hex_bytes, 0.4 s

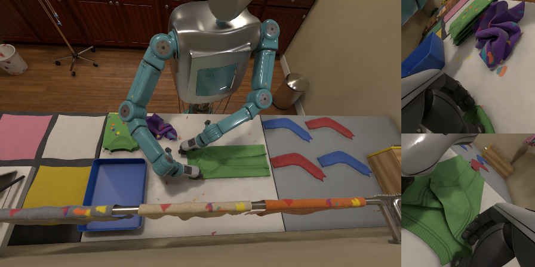R 33 888 214, 7 100 0, 100 -7 -5, 32, tips 15 23 124, 21 70 125, 4 70 125. L 16 889 344, 4 100 0, 98 -4 21, 33, tips 15 -23 124, 21 -70 125, 4 -71 125. Base. Camera 905, 8 89 45, 100 -9 0

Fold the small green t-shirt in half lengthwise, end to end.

7FD84E819800800800CC680684F8028017A08028017B17FD7FC83A815800800800C867FC7BE80180086C80180086D800800800800
